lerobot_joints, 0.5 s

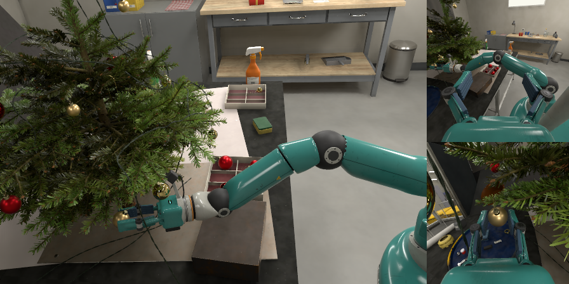R joints -8 63 61 156 34 15, 842 -34 1096, 93 36 8, 37 -90 -23, 39. L joints 12 -40 137 69 75 77, 252 100 1298, 40 -91 -7, -91 -40 -5, 96. Torso joints 543. Camera 520 467 1690, 15 -80 -58, -99 -13 -8
{"right_j1.pos": -8.1, "right_j2.pos": 63.2, "right_j3.pos": 61.0, "right_j4.pos": 155.8, "right_j5.pos": 34.0, "right_j6.pos": 14.5, "right_grip.pos": 40, "left_j1.pos": 12.3, "left_j2.pos": -40.0, "left_j3.pos": 137.5, "left_j4.pos": 68.9, "left_j5.pos": 74.6, "left_j6.pos": 76.8, "left_grip.pos": 100, "t1.pos": 542.6}

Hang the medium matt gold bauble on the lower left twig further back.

{"right_j1.pos": -7.3, "right_j2.pos": 64.1, "right_j3.pos": 59.0, "right_j4.pos": 153.6, "right_j5.pos": 33.2, "right_j6.pos": 16.6, "right_grip.pos": 37, "left_j1.pos": 12.2, "left_j2.pos": -40.0, "left_j3.pos": 137.5, "left_j4.pos": 68.9, "left_j5.pos": 74.5, "left_j6.pos": 76.8, "left_grip.pos": 100, "t1.pos": 542.6}
